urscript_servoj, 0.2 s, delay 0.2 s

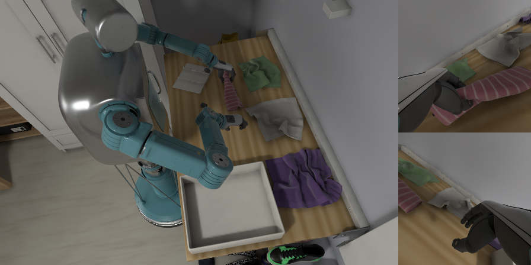R joints 67 29 -106 111 10 -72 109, 431 -53 885, 10 17 -98, 99 -2 10, 40, tips 15 19 124, 21 74 125, 4 74 125. L joints 21 48 -43 98 27 -44 52, 475 269 838, 3 -21 -98, -100 -6 -2, 10, tips 16 -37 123, 21 -62 125, 4 -62 125. Torso joints 391. Base. Camera 257 -713 1915, 1 55 -84, 98 -18 -11
servoj([1.1616, 0.5039, -1.8494, 1.9411, 0.1676, -1.2517, 1.9047]) # right
rq_move(149) # right
set_thumb([0.015, 0.019, 0.124]) # right
set_index([0.021, 0.074, 0.125]) # right
set_middle([0.004, 0.074, 0.125]) # right
servoj([0.3728, 0.8453, -0.7549, 1.7133, 0.4682, -0.7733, 0.9148]) # left
rq_move(229) # left
set_thumb([0.016, -0.037, 0.123]) # left
set_index([0.021, -0.062, 0.125]) # left
set_middle([0.004, -0.062, 0.125]) # left
set_torso([0.391])
set_base([0.000, 0.000, 0.0000])

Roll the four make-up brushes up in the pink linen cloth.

servoj([1.1630, 0.5044, -1.8487, 1.9430, 0.1688, -1.2534, 1.9040]) # right
rq_move(150) # right
servoj([0.3668, 0.9214, -0.7379, 1.6651, 0.5688, -0.6816, 0.8787]) # left
rq_move(255) # left
set_thumb([0.017, -0.045, 0.121]) # left
set_index([0.021, -0.055, 0.123]) # left
set_middle([0.004, -0.060, 0.124]) # left
